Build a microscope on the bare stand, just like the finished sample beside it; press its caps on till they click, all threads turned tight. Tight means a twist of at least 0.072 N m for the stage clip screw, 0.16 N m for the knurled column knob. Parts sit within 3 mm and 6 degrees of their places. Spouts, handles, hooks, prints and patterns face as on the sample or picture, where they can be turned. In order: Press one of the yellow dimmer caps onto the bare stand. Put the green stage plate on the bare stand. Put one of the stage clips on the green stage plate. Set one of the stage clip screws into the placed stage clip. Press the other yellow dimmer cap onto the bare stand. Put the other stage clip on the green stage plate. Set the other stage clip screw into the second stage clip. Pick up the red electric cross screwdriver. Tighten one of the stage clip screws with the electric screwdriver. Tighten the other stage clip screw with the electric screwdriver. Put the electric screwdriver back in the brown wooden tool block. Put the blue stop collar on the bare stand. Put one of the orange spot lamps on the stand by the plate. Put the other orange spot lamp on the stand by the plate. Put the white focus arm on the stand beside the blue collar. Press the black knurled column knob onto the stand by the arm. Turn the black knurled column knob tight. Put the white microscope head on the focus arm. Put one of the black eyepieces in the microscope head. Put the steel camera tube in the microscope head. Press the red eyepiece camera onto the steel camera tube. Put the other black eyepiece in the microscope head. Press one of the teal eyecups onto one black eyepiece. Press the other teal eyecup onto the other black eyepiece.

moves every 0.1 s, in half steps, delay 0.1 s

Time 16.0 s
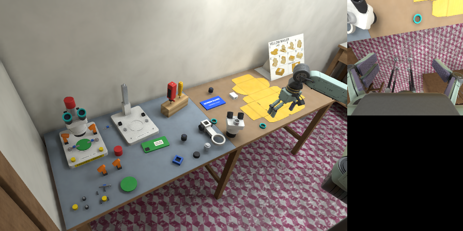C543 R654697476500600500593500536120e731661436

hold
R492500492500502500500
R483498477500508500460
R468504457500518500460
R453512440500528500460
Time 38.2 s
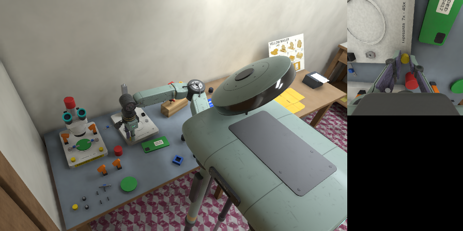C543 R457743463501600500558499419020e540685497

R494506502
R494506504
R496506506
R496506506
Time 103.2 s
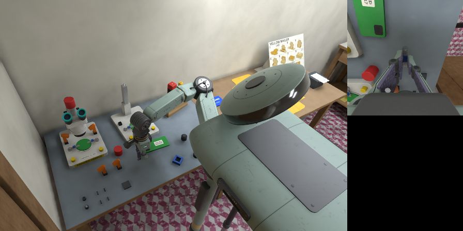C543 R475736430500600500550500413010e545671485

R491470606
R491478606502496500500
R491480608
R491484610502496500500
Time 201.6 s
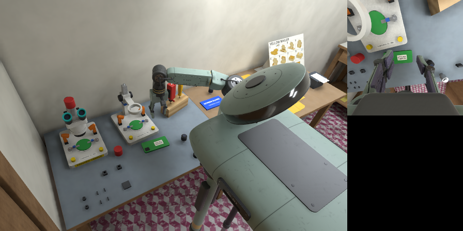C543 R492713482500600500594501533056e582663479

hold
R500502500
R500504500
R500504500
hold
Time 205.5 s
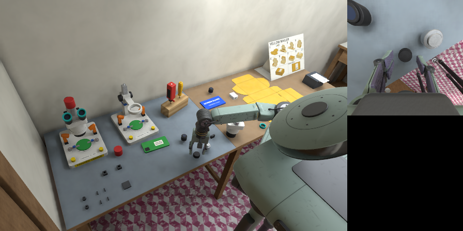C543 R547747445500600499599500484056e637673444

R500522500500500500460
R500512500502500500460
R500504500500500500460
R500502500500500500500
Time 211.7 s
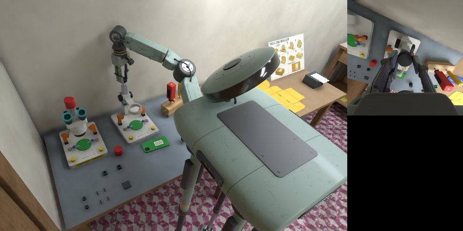C543 R442685519501600500560500580036e523657499

R500510500
R500512500
R500512498
R500512498
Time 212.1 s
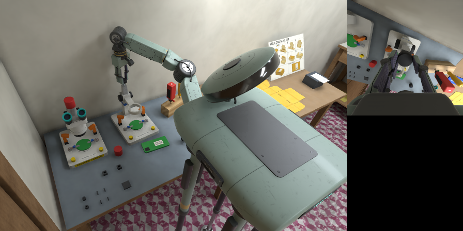C543 R442686519501600500560500580036e523658499

R500512500
R500512500
R500512500
R500500500
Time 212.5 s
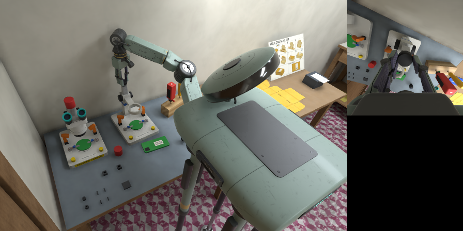C543 R442689519501600500560500580036e524659500

R500492500
hold
hold
hold
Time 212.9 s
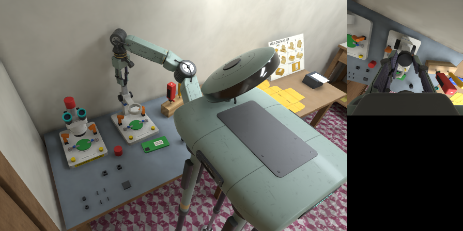C543 R442689519501600500560500580036e524659500

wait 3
R500502500
R500504500
R500506500
R500506500
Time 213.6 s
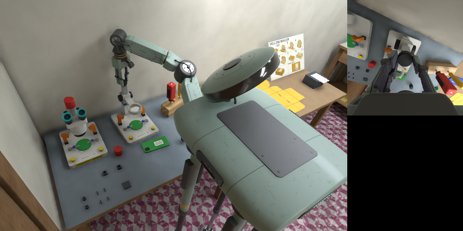C543 R442689519501600500560500580036e524659500

R500506500
R502506500
R502506500
R502506500
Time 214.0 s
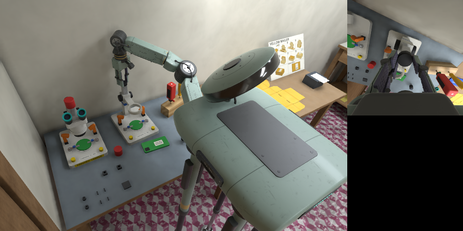C543 R442690518501600500560500580036e524660500

R500508500
hold
R502506500
hold
R500506502
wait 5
R498506502500498500500
R500506504
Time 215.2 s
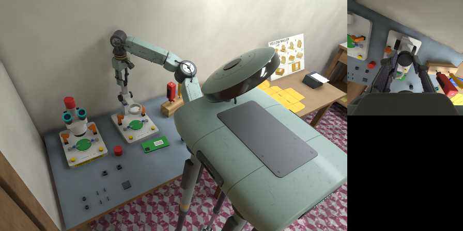C543 R442690518501600500560500580036e524660500

R502508504500500500500
R502508502
hold
R502506500
hold
R500506500
R500506498
hold
R498506500
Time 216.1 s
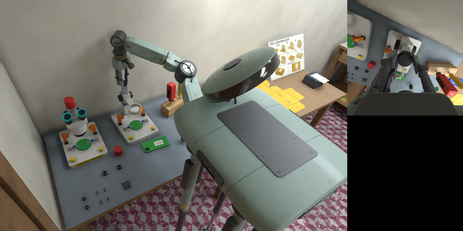C543 R442690518501600500559500580036e525660500

R496506500
hold
R498506502
R496506504
hold
R498508504
R498508506
hold
R500508506
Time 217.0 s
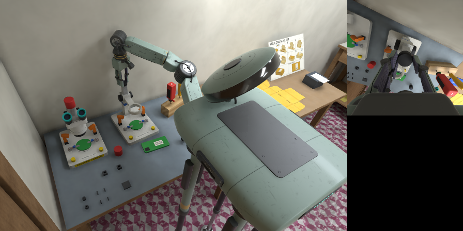C543 R442690519501600500559500580036e524660500

R502508506
hold
R504506506
R506508504
R506508502
R506506502
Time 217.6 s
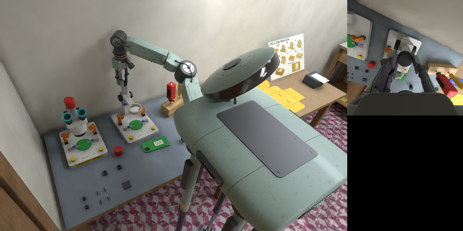C543 R442690518500600500559500581036e525660501

R506506500
hold
R508506498
R506506496
R504506496
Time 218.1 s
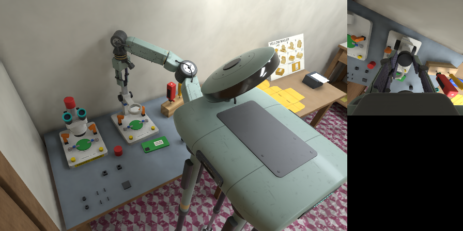C543 R442690518500600500559500581036e525660501

R500506498
R498506500
R496506502498498498500
R496506504
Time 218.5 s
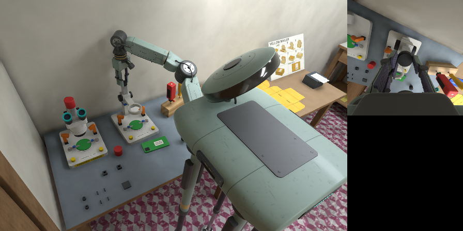C543 R442690518500600500559500580036e525660501

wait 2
R498508502
hold
R496508502
R492508502
R492508504
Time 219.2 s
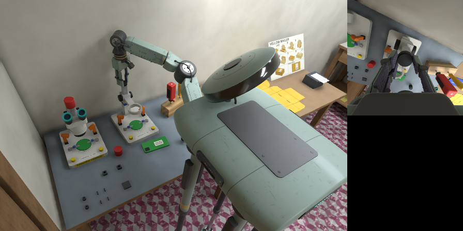C543 R442690519501600500559500581036e524660500

hold
R498502502500500500500
hold
hold
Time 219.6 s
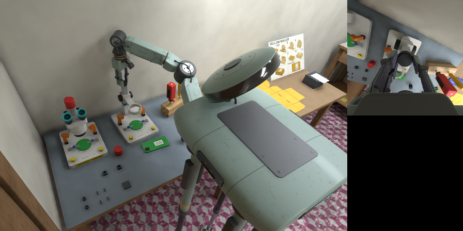C543 R442690519501600499559500581036e524660500

hold
hold
R498500500500508500500
R498498500500520500500
R498498500500552500500
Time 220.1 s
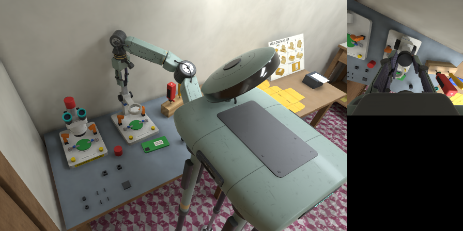C543 R442690519501600499560500580036e524660500

R498498500502584500500
R498498500502600500500
R498496500502604498500
R496496500502602498500
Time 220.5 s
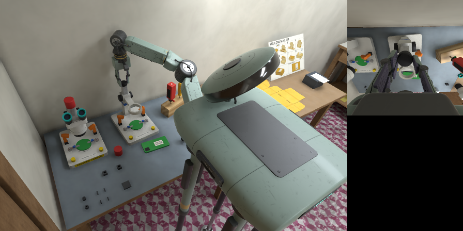C543 R442690519501600499595499532036e525657499

R496496500502604498500
R496496500502604498500
R496496500502604498500
R496496502502602498500e492494496
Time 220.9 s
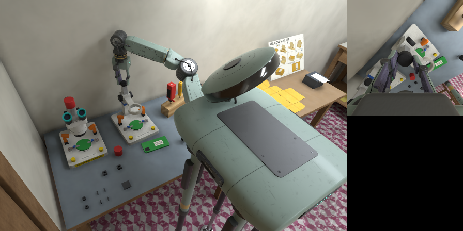C543 R442690519501600499592499460036e526654498

R496496502502604498500
R496496502502606498500e492500500
R496496502502604500500e492500500
R496496502502600500500
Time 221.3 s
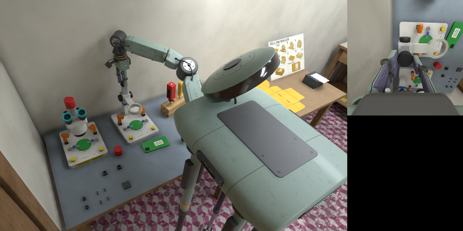C543 R442690518502600500549499413036e525653497

R496496502502592500511e496496498
R496498502502554500500
R496498502500504502500
R500500500500450502500
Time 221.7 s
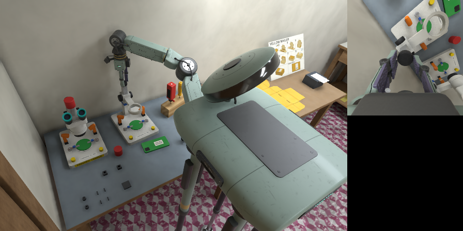C543 R441690519502600499494500400041e525653497

R500500500500410500500
R500502500500388500500
R498500500498384500500
R502500500498384500500
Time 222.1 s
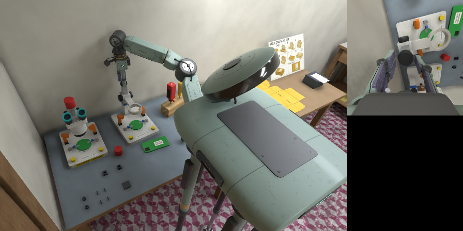C543 R441690519501600500545499411047e524656499

R500500500498386500500
R500502500498386500500
R498500500498386500500
R500500500498388500500
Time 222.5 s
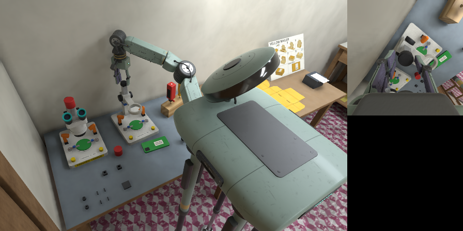C543 R441690519501600499596498474047e523660500

R500500500498386502500
R500500500500384502500
R502500500500388500485
R500500500500392500500
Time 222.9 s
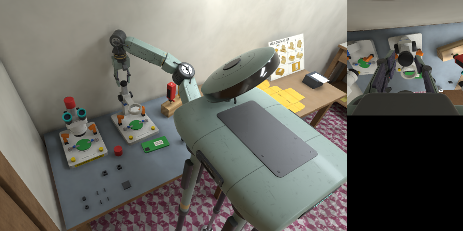C543 R441690519501600499585499552047e522664502

R500500500498406500500
R500500500498448500500
R500500500500496500500
R500500500502552500500
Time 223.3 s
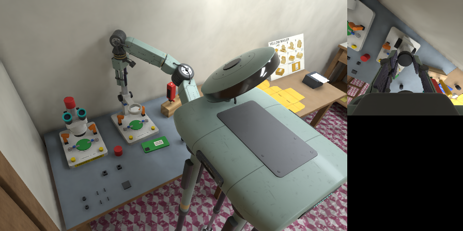C543 R442690519501600499539500592037e522666502

R500500500502592500500
R500500500500610500500
R500500500502616498500
R500500500502614498500
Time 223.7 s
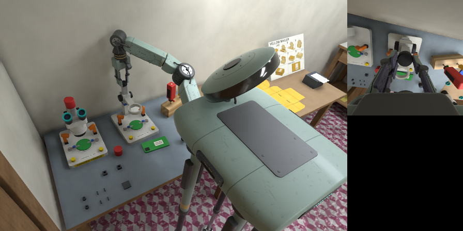C543 R442690519501600499587500550036e523663502

R498500498502614498500
R498500498502616498500
R498500498502614498500
R498500500502616500500
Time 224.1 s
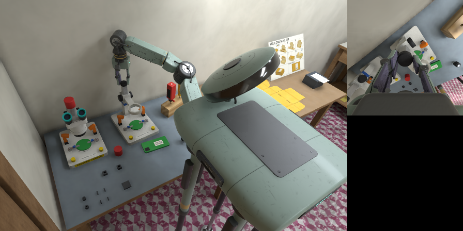C543 R442690519501600499598499481036e524661501

R496500500502614500500
R496500500502614500500
R496500500502614500500
R496500500502608500500
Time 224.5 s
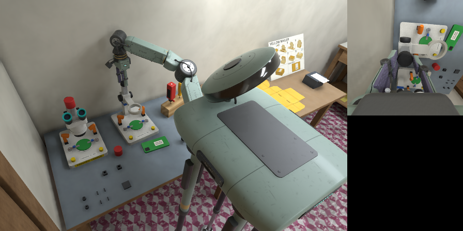C543 R442690518502600499543499410036e525656499

R496500502502592500511
hold
R496500502502502502500
R498502500500448502500
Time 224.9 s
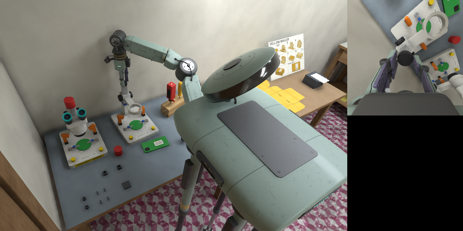C543 R442690519502600499494499400045e525655498

R500500500498408500500
R500500500498388500500
R500500500498386500500
R500500500500386502500
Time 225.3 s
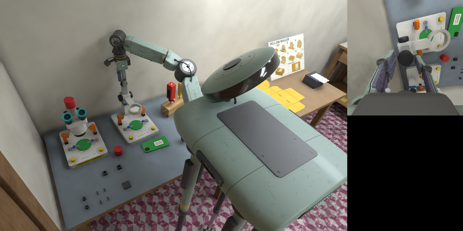C543 R442690519502600499546498411047e524657499

R500500500498386502500
R500500500498384500500
R500500500498384500500
R500502500500384500500
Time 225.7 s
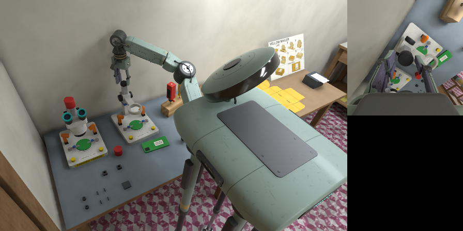C543 R442690519501600499596499473047e523661501

R500500500500386502500
R500500500498384500500
R500500500498388500485
R500500500498394500500
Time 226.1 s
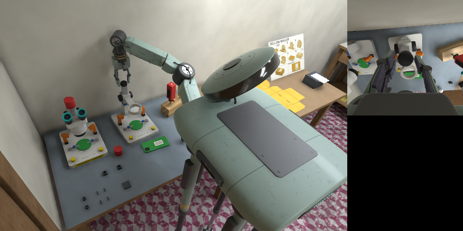C543 R442690519501600499585499552047e522664502

R500500500500406500500
R500500500500448500500
R500500500500496500500
R500500500500552500500
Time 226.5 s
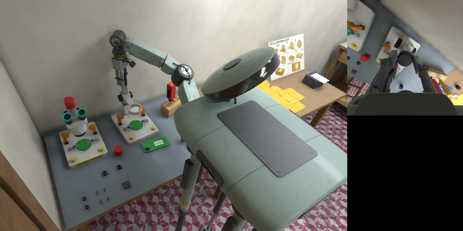C543 R442690519502600499540500592036e521666502

R500500500502592500495
R500500500502612500500
R500500500502614498500
R500500500502612498500
